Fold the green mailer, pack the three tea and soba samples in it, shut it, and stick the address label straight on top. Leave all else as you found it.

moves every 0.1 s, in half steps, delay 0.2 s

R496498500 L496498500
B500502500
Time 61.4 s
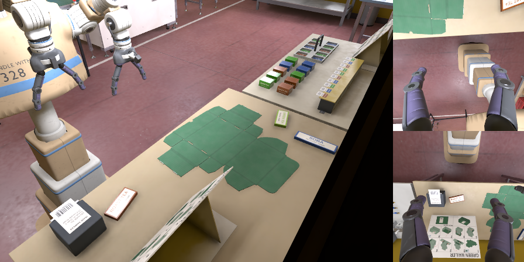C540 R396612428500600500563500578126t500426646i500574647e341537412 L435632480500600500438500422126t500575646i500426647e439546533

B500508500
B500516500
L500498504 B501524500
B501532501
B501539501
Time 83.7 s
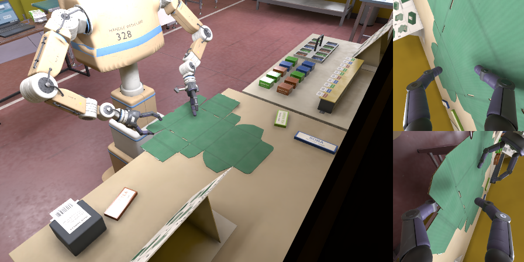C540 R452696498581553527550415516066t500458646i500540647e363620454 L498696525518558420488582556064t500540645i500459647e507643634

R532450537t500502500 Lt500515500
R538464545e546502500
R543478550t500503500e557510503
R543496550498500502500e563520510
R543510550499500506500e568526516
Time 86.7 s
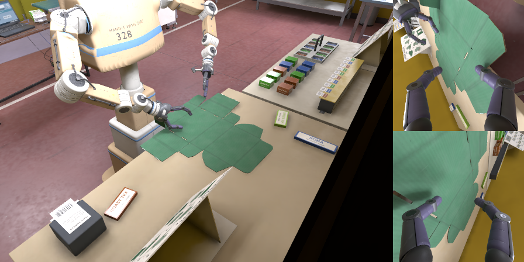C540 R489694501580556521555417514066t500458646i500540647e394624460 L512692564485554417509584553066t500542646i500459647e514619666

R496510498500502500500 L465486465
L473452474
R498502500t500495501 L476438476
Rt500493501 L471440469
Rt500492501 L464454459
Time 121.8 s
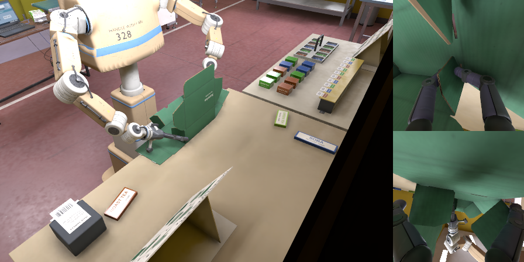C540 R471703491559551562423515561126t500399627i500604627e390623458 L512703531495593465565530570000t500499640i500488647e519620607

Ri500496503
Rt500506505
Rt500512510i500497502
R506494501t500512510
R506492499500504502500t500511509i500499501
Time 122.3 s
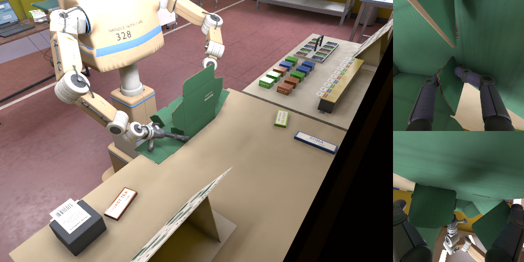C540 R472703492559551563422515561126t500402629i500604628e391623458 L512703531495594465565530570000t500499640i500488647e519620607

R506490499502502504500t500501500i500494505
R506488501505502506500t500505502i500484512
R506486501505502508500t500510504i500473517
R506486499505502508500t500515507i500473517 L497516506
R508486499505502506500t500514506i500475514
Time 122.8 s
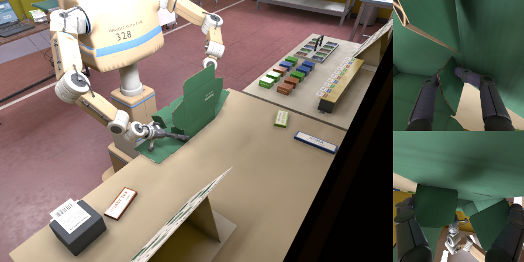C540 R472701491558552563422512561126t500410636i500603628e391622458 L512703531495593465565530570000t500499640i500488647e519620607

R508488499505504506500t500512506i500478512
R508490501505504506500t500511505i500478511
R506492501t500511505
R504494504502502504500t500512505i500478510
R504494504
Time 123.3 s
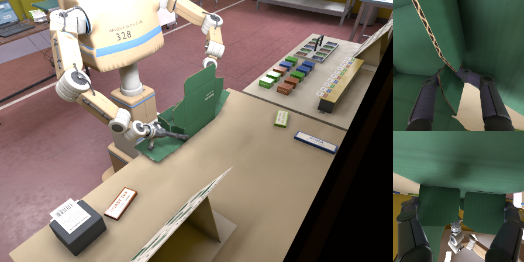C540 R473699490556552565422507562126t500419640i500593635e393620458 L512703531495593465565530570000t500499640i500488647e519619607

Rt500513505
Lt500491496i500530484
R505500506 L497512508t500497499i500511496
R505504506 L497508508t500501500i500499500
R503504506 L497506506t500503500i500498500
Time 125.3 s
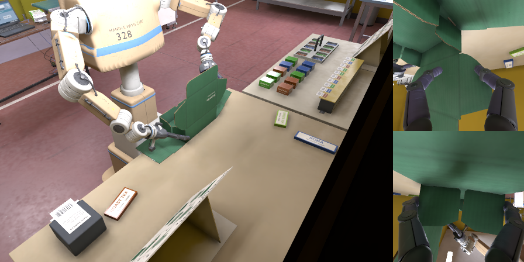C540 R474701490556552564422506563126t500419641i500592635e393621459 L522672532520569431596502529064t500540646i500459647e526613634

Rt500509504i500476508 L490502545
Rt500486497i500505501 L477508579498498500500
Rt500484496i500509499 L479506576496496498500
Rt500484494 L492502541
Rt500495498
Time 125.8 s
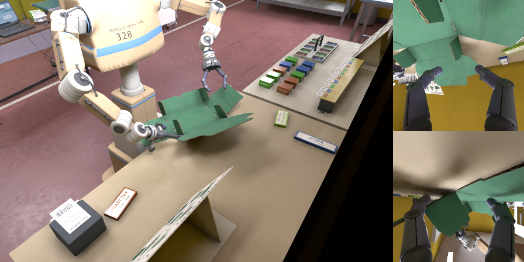C540 R473701491555553565422505562126t500425645i500574646e393621459 L523672543523566429595499530066t500542647i500459647e524613647

Rt500498499
Rt500501501
Rt500501500
hold
R496496502 L496498522498498500500
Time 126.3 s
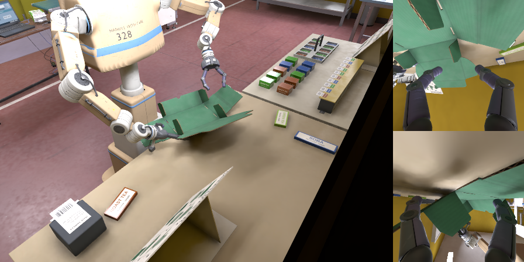C540 R474701490555553565422505562126t500420643i500578644e394622459 L523672544523566428595499530066t500542647i500459647e523614648

R494496503 L493502551496496498500
L495504577490492497500
L499506593485488495500
L503504572487488495500
L501500534
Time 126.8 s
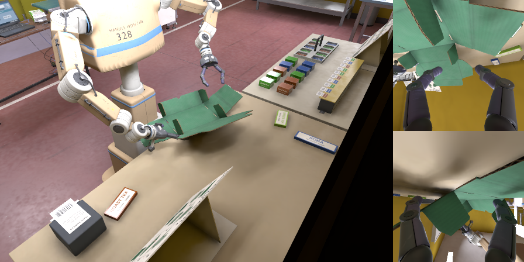C540 R473701491555553565422505562126t500420643i500578644e393621459 L522673555527562426594500534066t500542647i500459647e520613659

hold
hold
L498498500
hold
R496496500
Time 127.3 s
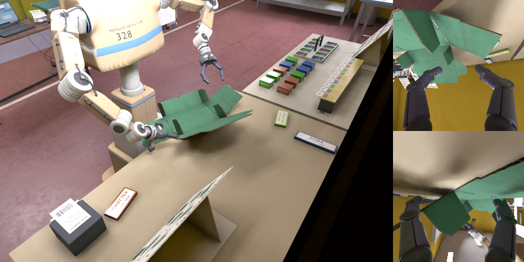C540 R473701491555553565422505562126t500420643i500578644e393621459 L523673562531559425593500538066t500542647i500459647e515613668

R494496499
hold
R496498500
hold
hold
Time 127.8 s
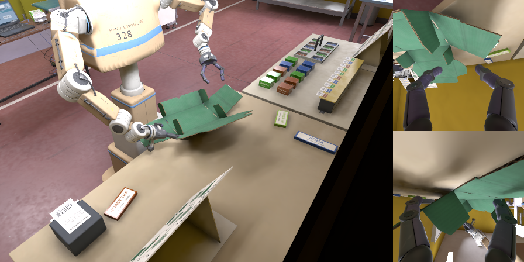C540 R473701490555553565422505562126t500420643i500578644e393621458 L523673562531559425593500538066t500542647i500459647e515613668

R456492480t500506503i500496502 L505488489506528499500t500495500i500505500
R414484462t500513503i500489503 L512482481514554501500t500488499i500512500
R400476459500504502500t500512502i500489502 L514482483516562502500t500488499i500512500
R409470475500508504500t500508501i500488501 L511482487515556505500t500488500i500512500
R432452507499520506500t500507500i500488500 L507484493508540503500t500496500i500506499
R456432540497532510500t500507500i500488500 L504490498504522502500t500488497i500517495
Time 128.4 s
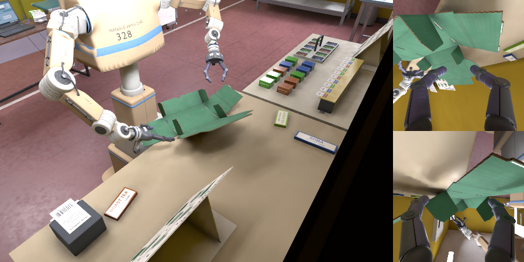C540 R457698484556554563424505564118t500433646i500568647e381617453 L525671558504565424600498504044t500530646i500470647e518607666

R472416563497542512500t500506500i500495500 L502494500t500496499i500505499
R483416572497544512500t500506500i500495500 Lt500490497i500513496
R507426576497544512500i500499500e486482497 Lt500504502i500495503
R535446571497538514500t500501501i500489501e554496493
R563466568496532517500t500500499i500498500e616502493 Li500492503
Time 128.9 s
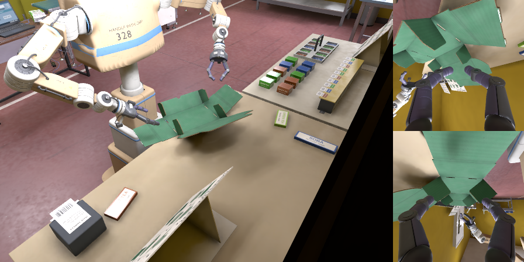C540 R449678497569562537453500588095t500444646i500555647e358605450 L525669558492567426599500490018t500519644i500484644e521605662

R582484562494526519500t500503500 L500498500
R594494561492524519500t500508500i500491500 L499496492502500500500
R598504555492522519500t500502500i500502500 L500494482504502500500
R599516549494522519500 L501490468508502499500
R598528541496520518500 L500488454512500499500
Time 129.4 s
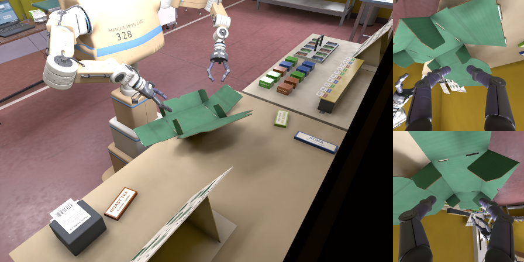C540 R471675513564575517476499597082t500449647i500547647e398602454 L526669555492568427599500489031t500524646i500476647e522605659

R596534537498518516500 L499486444514498499500e525492425
R590538534498516516500 L499490444514498499500e522486419
R573540529497514512500 L499498444517490506500
R552544523499510508500 L499510446522478516500
R523550512498506504500 L495522448527466526500
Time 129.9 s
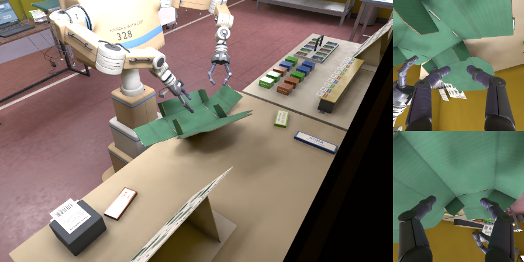C540 R496685522555584505491500600090t500447646i500553647e427604477 L527668542493576436600503492032t500524646i500476647e528604641

R506556501e508530525 L491532449529456531500
R498558498 L489538449531450533500
R496552498 L491536453529450529500
R496532498 L493520471518468516500
R496510500 L495504492507488505500
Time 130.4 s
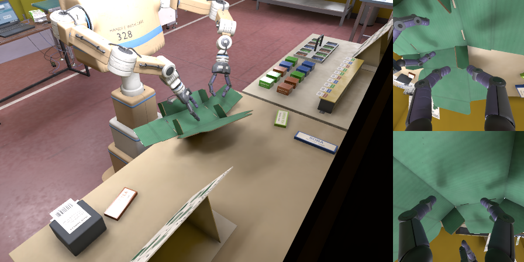C540 R500700524553585503494501600090t500447646i500553647e430612485 L526678529491588454590527534032t500524646i500476647e526605614

L498496502502498500500
hold
hold
hold
hold
L496498498
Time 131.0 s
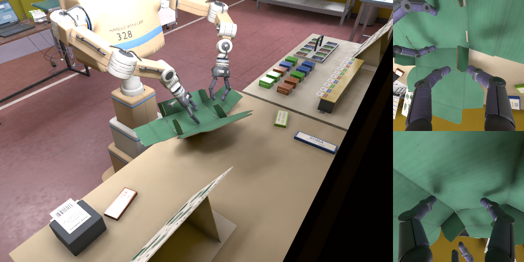C540 R499701524553585503493501600090t500447646i500553647e430614485 L526679528491589456588528539032t500524646i500476647e525605611

R496498498
hold
hold
hold
R498506498 L487516495t500494500i500506500
R498514496500498500500 L481538490500498500500
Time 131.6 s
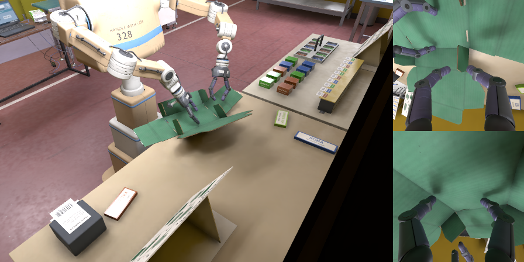C540 R499702523553585503493501600090t500447646i500553647e429614485 L526679527491589456588528539032t500524646i500476647e525605611

R496518498 L483558492t500494500
R496516498 L490566497t500494500i500506500
R496516498 L498544500t500494500i500506500
L500514500t500494500i500506500
Lt500494500i500506500
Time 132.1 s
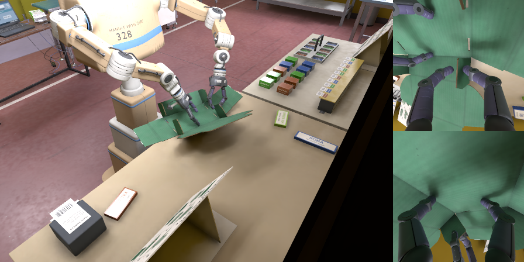C540 R500704523554584504493500600090t500446646i500553646e429615485 L523692526491590457587528540016t500516646i500484647e522612608

Lt500494500i500506500
Lt500494500i500506500
Lt500498499i500502499
Lt500491495i500514493
Lt500482490i500527484
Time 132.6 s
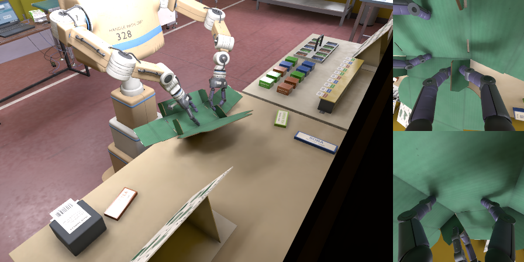C540 R500704523554584504493500600090t500446646i500553646e429615485 L524693526491589456587528540003t500509647i500489648e522613608

Lt500476485i500534477
L496496500t500477486i500533478
Li500533479
L496496502
L497498512502502504500
Ri500499502 L500504524507502505500
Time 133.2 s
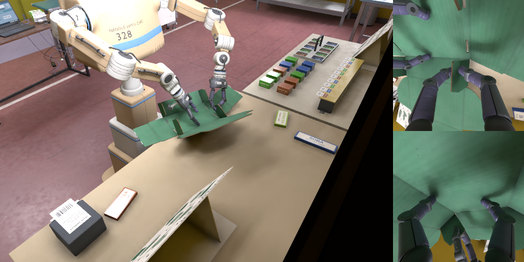C540 R500704523554584504493500600090t500446646i500553646e429615485 L524693526492590456587528540000t500507645i500492646e522613608

Rt500500501 L495512527511502507500
L487520527513504509500
L482526524513504509500
L484530522515502507500t500480489
L487532515513502505500
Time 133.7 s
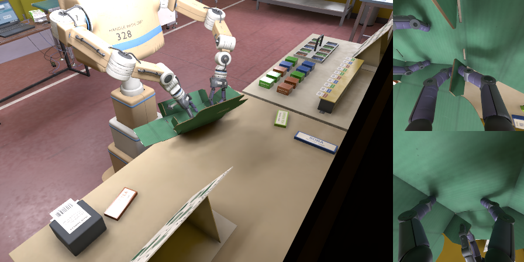C540 R499704523554584504492500600090t500446646i500553647e429615485 L523696531486592463587529540000t500506644i500492646e521613607

L491530509508502503500
L494530505
Ri500500501 L498528502
L500518500t500483491i500534477
L498516500t500483491i500535478
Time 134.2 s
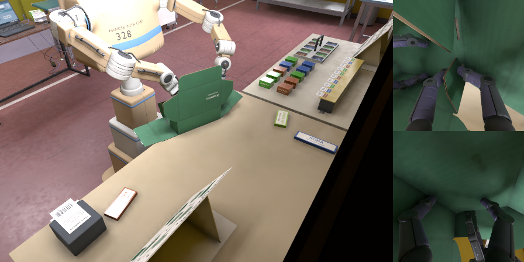C540 R499704523554584504493500600090t500446646i500553647e429615485 L521702534483594469586530541000t500503643i500491647e519615603

hold
hold
R497516492498492502500t500501499 L494514501504492500500
R497516486498486502500i500501500 L492514501504484500500
R496516480498480502500 L490516501502482500500
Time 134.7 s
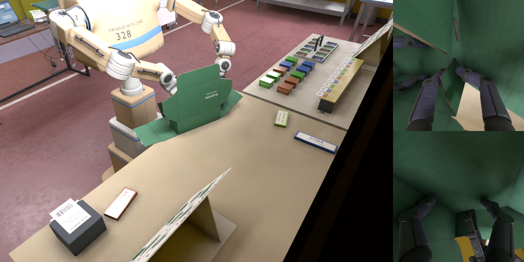C540 R499704523554584505492499600090t500446646i500553647e429615484 L521703534483594469586530542000t500501642i500489647e519616603

R498516478496478502500t500498501i500499500 L488516501502480500500
R498516478498476502500t500497501i500497500 L486516503504480500500
R496516478498476504500t500496501 L484516504504482500500
R496516478498478504500t500495501i500496501 L482516504504482500500
R496516476498478502500t500494500i500495501 L480516504502482500500
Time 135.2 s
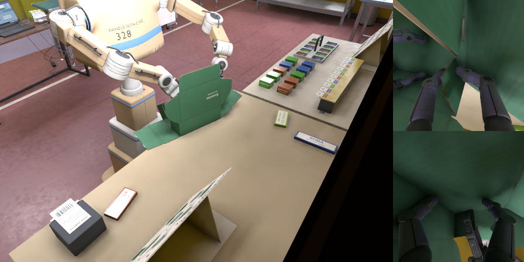C540 R500704520553584512479500598089t500450646i500556646e427614481 L520703533488594467578529555000t500502642i500489647e519617606

R496516476500478502500 L478516506502482502500
R496516476500478504500t500493500i500494501 L476514506504484502500
R494516480498484504500t500493500 L478516506504490502500
Rt500493500
Rt500492500i500494502
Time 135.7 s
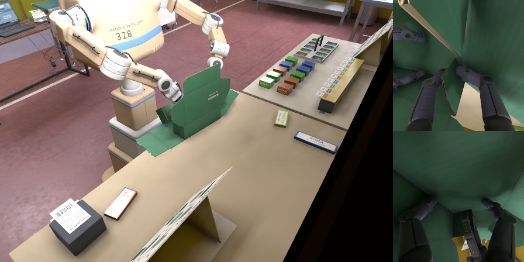C540 R500704517550584521461500592089t500449646i500555646e426611478 L518703532495593465567529568000t500502642i500490647e519620608

hold
R493508491t500491500i500493502
R489474495498500502500t500491499e501474490
R486432497500504498500t500495500i500496501e496450474
R490396501501508494500t500504500i500495500e489432465
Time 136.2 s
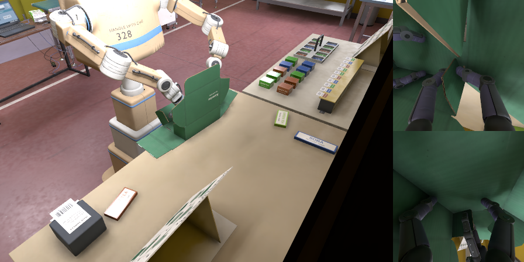C540 R499702516548585521460500591088t500446647i500551648e426610477 L517703532495593464566530569000t500502642i500489647e519620609

R488390499501510494500t500500499i500503499e487434469
R488390499501512494500i500504499e483434469
R488394499503512492500t500499500e481438474
R490390499503512492500
R490398499503512494500
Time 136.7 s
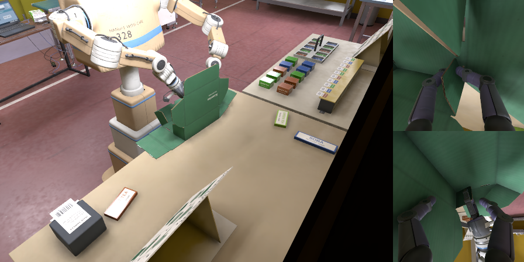C540 R496678516555582518468501595089t500446646i500551647e423596470 L517703532495593465566530569000t500502642i500489647e519620609

R494436501502508496500
hold
hold
R498498500
R500498498
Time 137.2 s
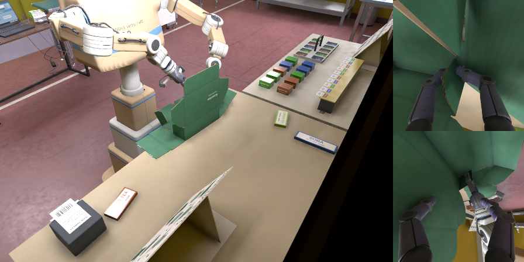C540 R495661516560579515474500597089t500447646i500553647e419584467 L517703532495593465566530569000t500502642i500489647e519620609

R509496489
R518496478500502500500
R523498472
R523498472500502500500
R514500481
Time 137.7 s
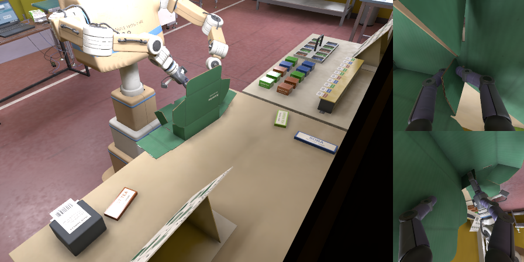C540 R499661512559579515475500597087t500448647i500553647e419585467 L517703532495593465566530569000t500502642i500489647e519620609

R500500496t500496499
R472504525t500495499e498496500
R450506545t500494499
R461502536
Rt500499500
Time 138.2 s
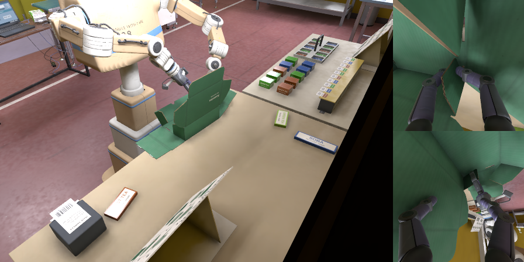C540 R496662514560579515476500597090t500446646i500553647e419584467 L517703532495593465566530569000t500502642i500489647e519620609

Rt500501501
hold
Rt500502500
hold
R498498502
R498498504
hold
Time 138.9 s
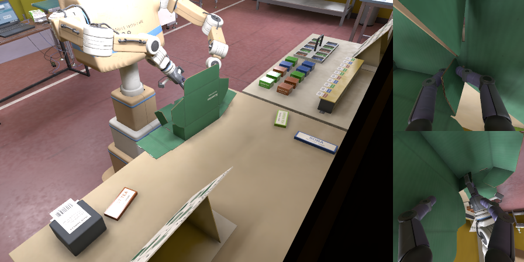C540 R494663516559579515475500597089t500447646i500553647e419585467 L517703532495593465566530569000t500502642i500489647e519620609

hold
hold
R464506477502490498500t500487500i500513500
R430514457501480494500t500478499i500523498
R410518444503476492500t500471493i500534490
R412520446505476493500t500466482i500538481
